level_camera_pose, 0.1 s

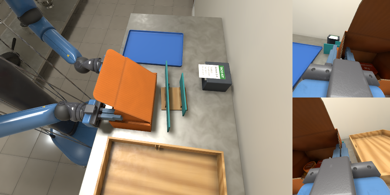R -119 527 205, 99 -8 -13, -13 0 -99, 6. L -91 527 428, 99 -9 -14, -14 1 -99, 28. Base. Camera 1511, -3 88 47, 100 4 0
R470632301599492487487500401006 L477632357599491486486501401028 B500500500

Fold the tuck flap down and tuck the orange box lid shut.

R470632301599491487487499401004 L471631358599498486486501401028
